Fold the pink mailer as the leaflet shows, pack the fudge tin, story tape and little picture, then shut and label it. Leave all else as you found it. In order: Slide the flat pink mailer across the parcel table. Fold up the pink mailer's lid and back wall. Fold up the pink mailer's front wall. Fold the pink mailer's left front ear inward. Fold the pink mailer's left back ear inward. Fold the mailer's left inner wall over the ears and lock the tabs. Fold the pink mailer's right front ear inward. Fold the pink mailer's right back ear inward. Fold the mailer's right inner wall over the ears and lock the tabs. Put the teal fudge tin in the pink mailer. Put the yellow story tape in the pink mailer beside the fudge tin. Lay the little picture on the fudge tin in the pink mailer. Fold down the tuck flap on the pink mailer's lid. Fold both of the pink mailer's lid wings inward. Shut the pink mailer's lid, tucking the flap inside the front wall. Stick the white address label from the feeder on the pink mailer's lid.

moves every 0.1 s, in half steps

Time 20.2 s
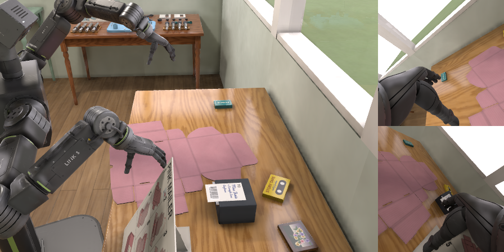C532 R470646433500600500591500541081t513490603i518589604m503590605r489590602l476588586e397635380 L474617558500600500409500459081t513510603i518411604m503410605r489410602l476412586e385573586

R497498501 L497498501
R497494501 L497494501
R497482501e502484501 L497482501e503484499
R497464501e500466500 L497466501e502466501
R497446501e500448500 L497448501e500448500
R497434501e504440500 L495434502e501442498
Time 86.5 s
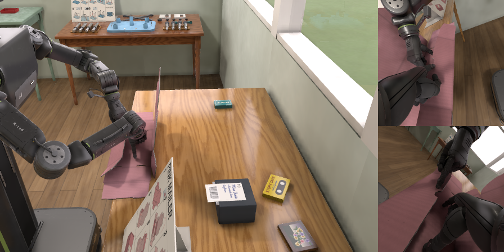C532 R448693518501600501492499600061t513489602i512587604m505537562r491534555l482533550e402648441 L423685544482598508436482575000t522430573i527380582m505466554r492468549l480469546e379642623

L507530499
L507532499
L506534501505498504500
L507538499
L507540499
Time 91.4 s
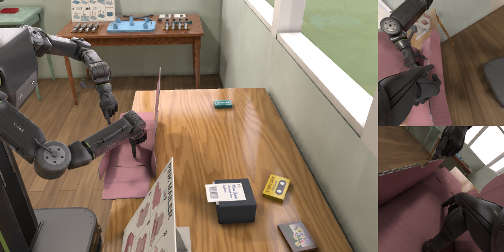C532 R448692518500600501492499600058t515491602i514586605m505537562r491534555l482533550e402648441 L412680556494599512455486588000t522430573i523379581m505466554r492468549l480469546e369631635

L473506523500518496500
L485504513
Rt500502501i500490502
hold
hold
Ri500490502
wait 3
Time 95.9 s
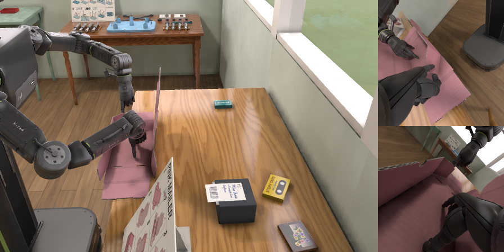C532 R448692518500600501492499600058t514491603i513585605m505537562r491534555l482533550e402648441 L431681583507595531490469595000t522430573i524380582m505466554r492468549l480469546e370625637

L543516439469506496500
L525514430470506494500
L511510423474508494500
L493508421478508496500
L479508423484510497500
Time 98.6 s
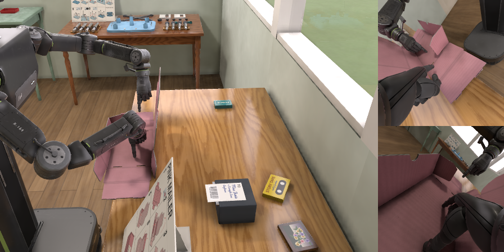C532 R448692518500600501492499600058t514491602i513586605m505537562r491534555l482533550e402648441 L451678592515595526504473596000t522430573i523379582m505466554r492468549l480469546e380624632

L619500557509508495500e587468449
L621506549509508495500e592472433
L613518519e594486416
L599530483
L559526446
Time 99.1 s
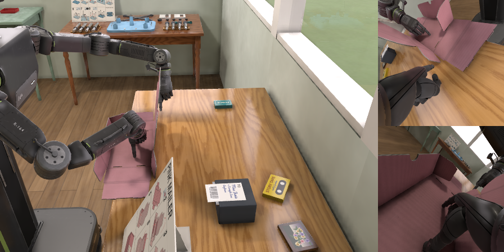C532 R448692518500600501492499600058t514491602i513586605m505537562r491534555l482533550e402648441 L475682597517594529507470595000t522430573i523379582m505466554r492468549l480469546e398620618

L515514427504500497500
L470500443
L441494471
L424492492499494502500
L418494496497488505500
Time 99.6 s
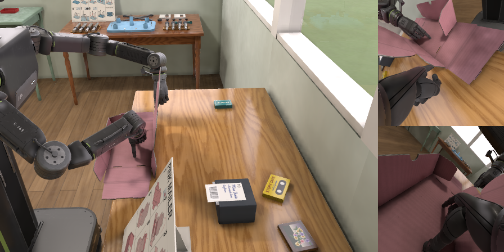C532 R448692518500600501492499600058t514491602i513586605m505537562r491534555l482533550e402648441 L467682589518594530505468595000t522430573i522379582m505466554r492468549l480469546e396621620

L418498487494482508500
L423502476491480509500e452494544
L429508463481482507500e454506536
L437512452474482503500
L446512441470480499500
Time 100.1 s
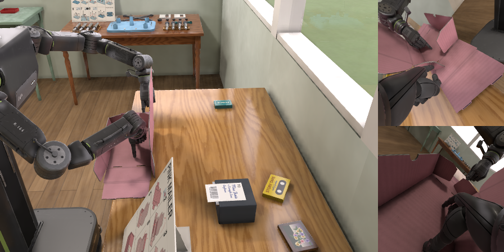C532 R448692518500600501492499600058t514491602i513586605m505537562r491534555l482533550e402648441 L451683583510597522493479597000t522430573i521380583m505466554r492468549l480469546e385621630

L458512435471476495500
L471506431478468490500
L482504427486462487500
L494502424492460485500
L510504425493460483500
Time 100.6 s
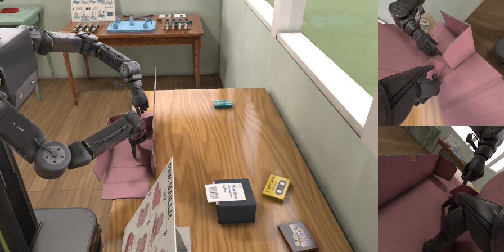C532 R448692518500600501492499600058t514491602i513586605m505537562r491534555l482533550e402648441 L447684568514598513468492595000t522430573i522380583m505466554r492468549l480469546e380624632

L529506430496466485500
Rt498503500 L543508439498472486500
L538506458501482489500
L518504482500492496500
L485496517498508504500
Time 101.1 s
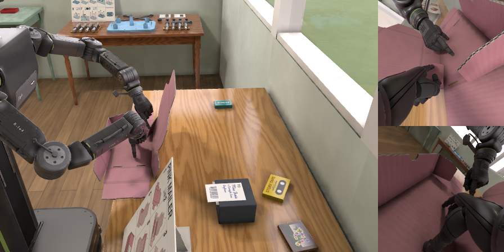C532 R448692518500600501492499600058t514491602i513586605m505537562r491534555l482533550e402648441 L453685559519597514454496589000t522430573i523380582m505466554r492468549l480469546e385629627

L460488547497520510500
L462486564499532515500
L479486567503536517500
L499488566506540516500
Rt498503501 L513490562506538514500
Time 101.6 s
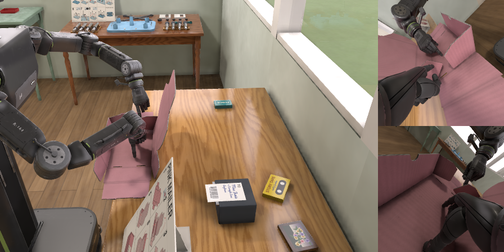C532 R448692518500600501492499600058t514491602i513586605m505537562r491534555l482533550e402648441 L447683571513598512473492596000t522430573i523379582m505466554r492468549l480469546e380624632

L512494544505528509500
hold
Ri501490502
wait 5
Rt497503500
hold
hold
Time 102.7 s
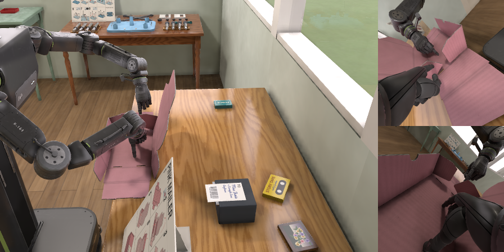C532 R448692518500600501492499600058t514491602i513586605m505537562r491534555l482533550e402648441 L449683576511599512485489598000t522430573i523379582m505466554r492468549l480469546e381623632

hold
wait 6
L502482510490506506500
L505468518478510509500
L510472511464508509500
L515490496458502504500
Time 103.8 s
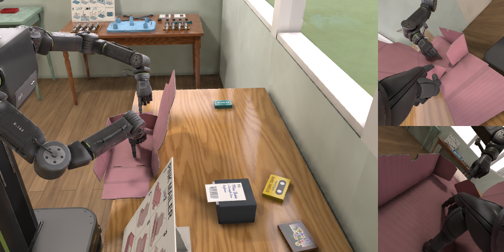C532 R448692518500600501492499600058t514491602i513586605m505537562r491534555l482533550e402648441 L450679578507600499489502599000t522430573i523379582m505466554r492468549l480469546e381623632

L518508480454496502500e502530487
L523516471453494500500e502536483
L524520465453492497500e504542478
L525522463453490497500
L523528462454490498500
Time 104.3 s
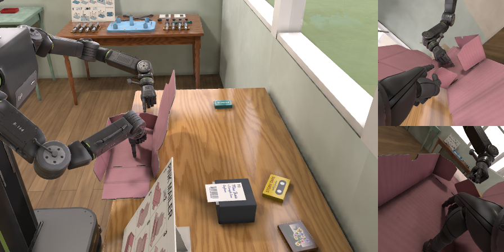C532 R448692518500600501492499600058t514491602i513586605m505537562r491534555l482533550e402648441 L454682571508594466485535592000t522430573i523379582m505466554r492468549l480469546e381630628

L520534463459492498500
L513540473472494498500
L508540484485496499500
L495530491
L488518492
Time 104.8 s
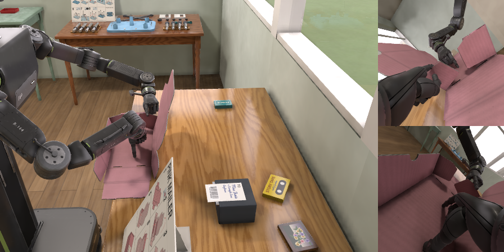C532 R448692518500600501492499600058t514491602i513586605m505537562r491534555l482533550e402648441 L456689566510587451482550585000t522430573i523378580m505466554r492468549l480469546e382639622

L482512491
L481510489
Rt497503500 L481510489
L481510489
L481512489
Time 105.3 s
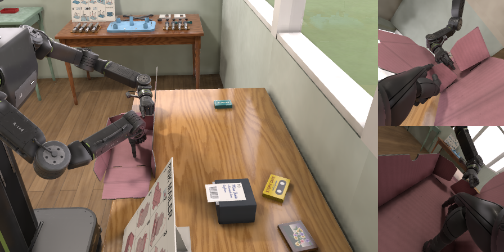C532 R448692518500600501492499600058t514491602i513586605m505537562r491534555l482533550e402648441 L452690564510587451482550585000t522430573i523377579m505466554r492468549l480469546e379640623

L485512490
L489506495
L496498498
L504492502
L505488503
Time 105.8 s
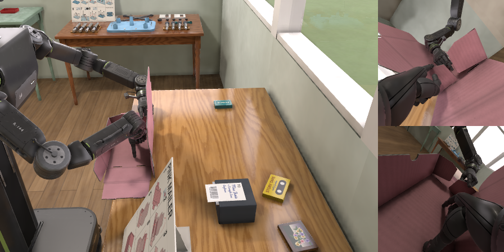C532 R448692518500600501492499600058t514491602i513586605m505537562r491534555l482533550e402648441 L451691563510587451482550585000t522430573i523378580m505466554r492468549l480469546e378641624

L505476504
L495466502e495478520
Rt496504501 L460466501e471472537
L420476499
L392488499
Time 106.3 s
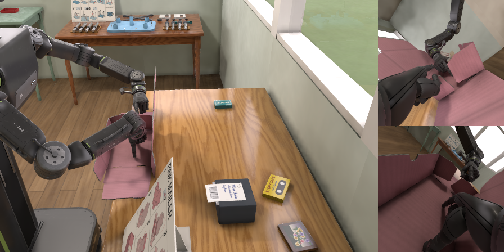C532 R448692518500600501492499600058t514491602i513586605m505537562r491534555l482533550e402648441 L444685564510587452482549585000t522430573i523379581m505466554r492468549l480469546e374636629

L383492499
L399502498500502500500
L424514497
Rt496503500 L457526497
L481532498
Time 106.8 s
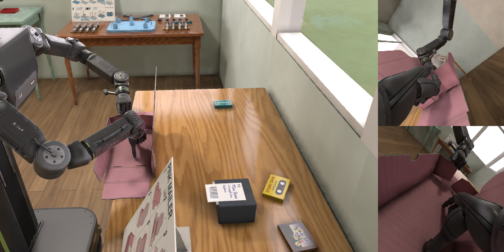C532 R448692518500600501493499600058t513491602i513586605m505537562r491534555l482533550e402648441 L427686564510587452482549585000t522430573i523379581m505466554r492468549l480469546e361632637

L497526496
L509516495
L512510493
L516510490e517506493
L516510490
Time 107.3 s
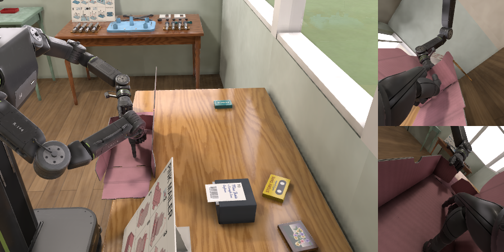C532 R448692518500600501493499600058t513491602i513586605m505537562r491534555l482533550e402648441 L428690563510587451482550585000t522430573i522377579m505466554r492468549l480469546e362635635

L516510490
L515510492
L513508491
L509504495
L501498498
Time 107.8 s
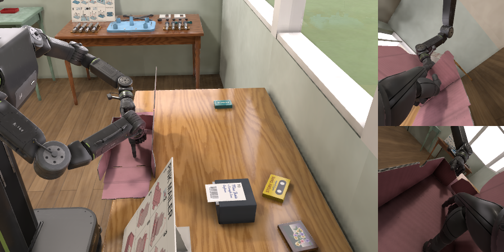C532 R448692518500600501493499600058t514491602i513586605m505537562r491534555l482533550e402648441 L431691562510587451482550585000t522430573i522377579m505466554r492468549l480469546e365636634

L497492501
L495488502
L496476503
L499466502
L500470500
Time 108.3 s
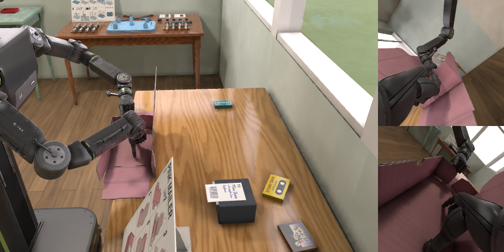C532 R448692518500600501493499600058t514491602i513586605m505537562r491534555l482533550e402648441 L430687563510587452482549585000t522430573i523379581m505466554r492468549l480469546e364634635

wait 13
Ri502490502
hold
hold
hold
hold
L502496543502484501500
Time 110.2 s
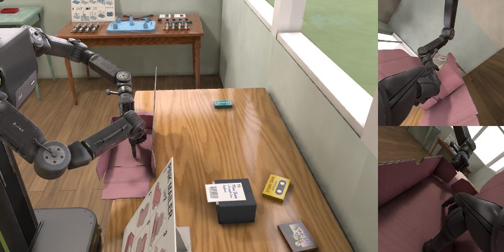C532 R448692518500600501493499600058t514491602i513586604m505537562r491534555l482533550e402648441 L430686563510587452482549585000t522430573i523379581m505466554r492468549l480469546e364633636

Ri501490502 L503494586505468503500
L500496615505456503500
L494500615504452502500
L474510590496452498500
L458520560491454496500e421474517
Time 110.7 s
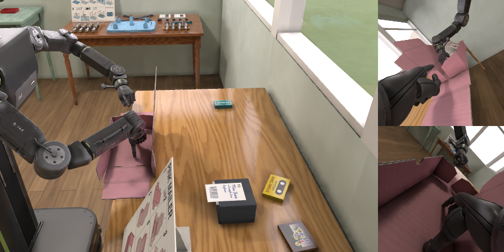C532 R448692518500600501493499600058t514491602i513586604m505537562r491534555l482533550e402648441 L429686584523587458456548576000t522430573i523379581m505466554r492468549l480469546e352624642

L448528530487460494500e412506504
Rt495503500 L445530513486466493500e405534490
L444530506486468493500e396552476
L437532505484466492500e377568456
L431536505482460491500e358580431
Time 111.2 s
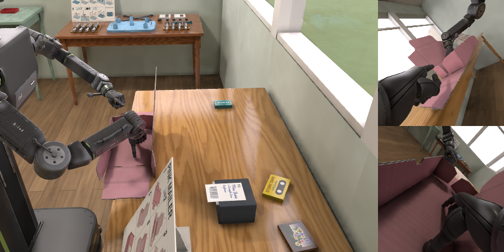C532 R448692518500600501493499600058t514491602i513586604m505537562r491534555l482533550e402648441 L418691587539581456442559557000t522430573i523379581m505466554r492468549l480469546e332630640

L424540506480458490500e347586407
L424540506478456490500e351586381
L428544503477456489500e364584359
L437550503476460486500e391584343
L460572505473472483500e449598342
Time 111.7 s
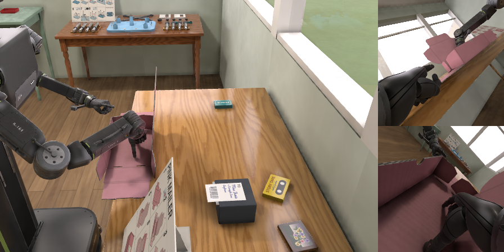C532 R448692518500600501493499600058t513491602i513586604m505537562r491534555l482533550e402648441 L404700588559569458435571527000t522430573i523379581m505466554r492468549l480469546e302648616

L487594509468486478500e518612356
L517608510467500473500e588618382
L540606508468508474500e634604420
L563572504476510480500
L574530502486506489500
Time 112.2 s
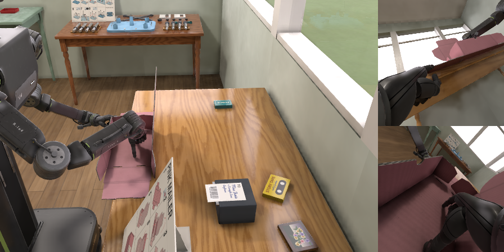C532 R448692518500600501493499600058t513491602i513586604m505537562r491534555l482533550e402648441 L410718590569547445449585510000t522430573i523379581m505466554r492468549l480469546e317670593

L559482502495504496500
L533446500502502501500
L512424497505502504500e454486498
L502414492506500505500e443482499
L502414483506502505500
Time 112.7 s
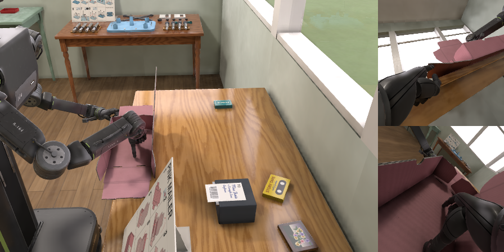C532 R448692518500600501493499600058t513491602i513586604m505537562r491534555l482533550e402648441 L415706589568549445448585512000t522430573i523380582m505466554r492468549l480469546e318670594

L504414478508504506500
L506416474510512507500
L508416469514520509500
L509420462517528510500e491456582
L512422457521530512500e508450595
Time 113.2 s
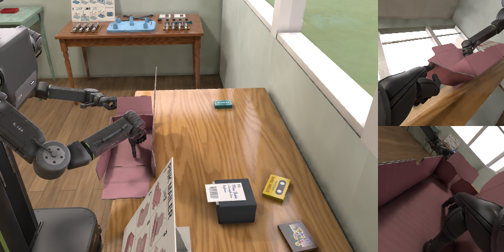C532 R448692518500600501493499600058t513491602i513586604m505537562r491534555l482533550e402648441 L416689584557559443445579526000t522430573i522380582m505466554r492468549l480469546e311663602

L514430451523532513500e523444604
L517434446524534514500
L519442442528534516500
L521448439530534517500
L521456437530534517500
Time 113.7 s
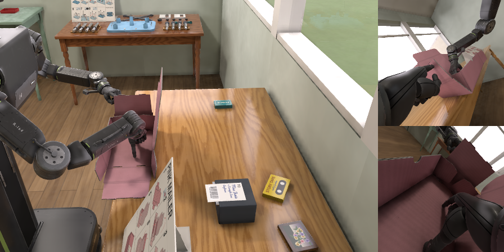C532 R448692518500600501493499600058t513491602i513586604m505537562r491534555l482533550e402648441 L419677572536575444447566553000t522430573i522379582m505466554r492468549l480469546e320650625

L521464437532532517500
L520470445534526521500
L518476453536522522500
L516482461538518523500
L517490464539518521500
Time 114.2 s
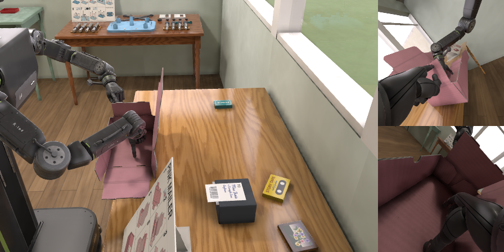C532 R448692518500600501493499600058t513491602i513586604m505537562r491534555l482533550e402648441 L422672562515591460451542577000t522430573i523379582m505466554r492468549l480469546e343635639

L518496467541516520500
L519500469543516516500
L520504472544516515500
L518508476545518513500
L517512479546518511500e584516463
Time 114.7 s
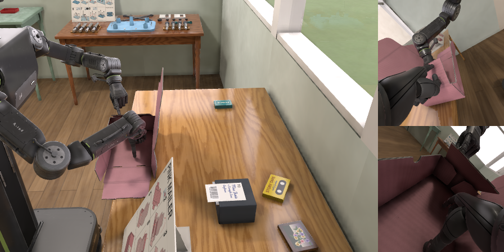C532 R448692518500600501493499600058t513491602i513586604m505537562r491534555l482533550e402648441 L425673557501599489459511590000t522430573i524379581m505466554r492468549l480469546e360639634

L517514484545518508500e582508464
Rt496504501 L515520487546518511500e583494467
L511524490543514512500e576486470
L508520493532508511500e557484479
L504512495
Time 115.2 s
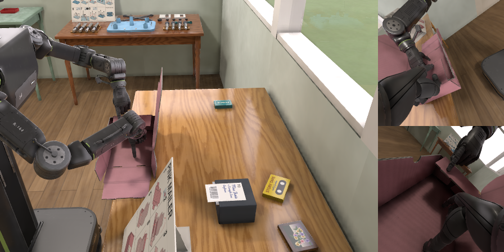C532 R448692518500600501493499600058t513491603i513586604m505537562r491534555l482533550e402648441 L427677556494598517469482593000t522430573i523378580m505466554r492468549l480469546e376638627

Rt496503500
hold
hold
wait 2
L497492501487498496500e482488518
L495482502473494491500e461480535
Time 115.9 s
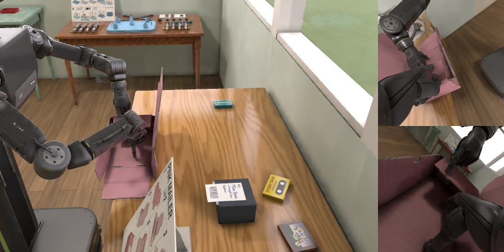C532 R448692518500600501493499600058t514491602i513586604m505537562r491534555l482533550e402648441 L427677556494598517469482593000t522430573i523378580m505466554r492468549l480469546e377637627

L490478506463488489500
Rt495503500 L489480513460486490500
L502482532458494491500
L520484556456504490500
L534482572454510489500
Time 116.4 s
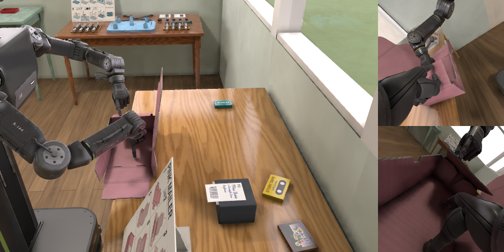C532 R448692518500600501493499600058t513491602i513586604m505537562r491534555l482533550e402648441 L427673560500599489464511593000t522430573i523379581m505466554r492468549l480469546e365632636

L542482578454512489500
L545482577455514487500
L543482576455514487500
L542480574455514487500
L539480567457514488500e515528483
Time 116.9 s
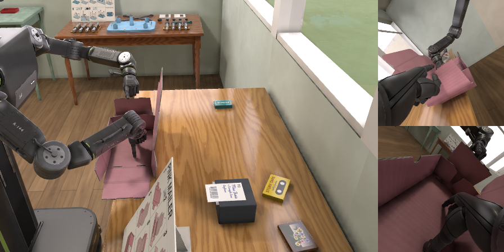C532 R448692518500600501493499600058t513491602i513586604m505537562r491534555l482533550e402648441 L435669575505590457475543587000t522430573i523379581m505466554r492468549l480469546e360633637

L529484545469510490500e518518486
L516490523
hold
hold
hold
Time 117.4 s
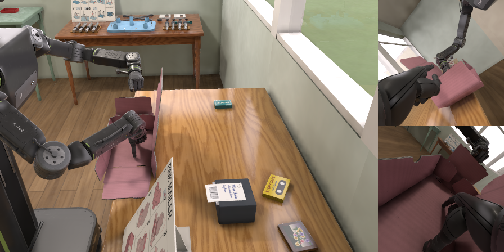C532 R448692518500600501493499600058t513491602i513586604m505537562r491534555l482533550e402648441 L439667581507583445481555581000t522430573i523379581m505466554r492468549l480469546e362635635

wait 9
Rt495503500
hold
hold
L504500500
L520496514511492496500
L538494532521484493500
L553490543529478490500
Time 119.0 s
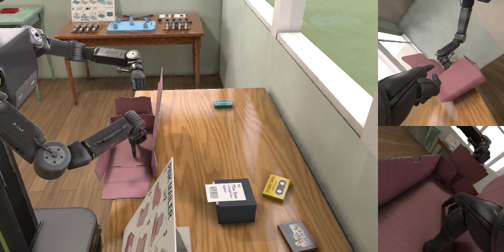C532 R448692518500600501493499600058t513491602i513586604m505537562r491534555l482533550e402648441 L443666584511587451478550584000t522430573i523379581m505466554r492468549l480469546e363634635

L557488547532478489500
L560488547535476488500
L565490545533478487500
L579500534527482491500
Rt494504501 L592510516519486493500
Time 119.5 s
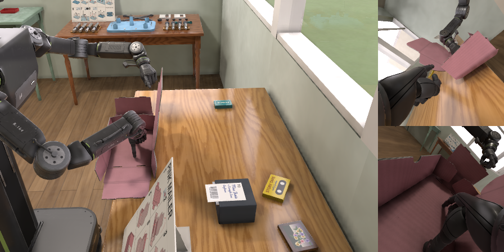C532 R448692518500600501493499600058t513491602i513586604m505537562r491534555l482533550e402648441 L457665594524593473469533589000t522430573i523379581m505466554r492468549l480469546e368631635

L586516477511492496500
Ri501490502 L569516444
L533508436
L502502450e504502495
Rt494503500 L479496470
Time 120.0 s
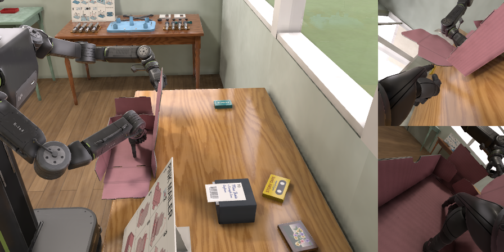C532 R448692518500600501493499600057t513491603i513586604m505537562r491534555l482533550e402648441 L467667586526594477467531589000t522430573i523379581m505466554r492468549l480469546e378634629

L469496485
L469496492
L468496493
Rt495504500 L470496494
L469496496
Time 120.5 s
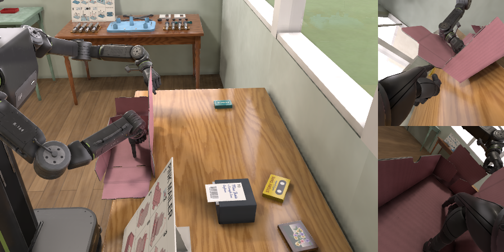C532 R448692518500600501493499600057t513491603i513586604m505537562r491534555l482533550e402648441 L460667584526594477467531589000t522430573i522379582m505466554r492468549l480469546e373633632

L469498496
L470500497
L486500498
L503500499
Rt494504500 L516500499
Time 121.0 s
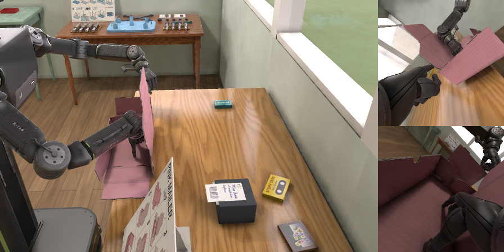C532 R448692518500600501493499600057t513491603i513586604m505537562r491534555l482533550e402648441 L457666584526594477467531589000t522430573i522379582m505466554r492468549l480469546e369632635

L521500499
L522500500
L522500500
L522502500
L523502502
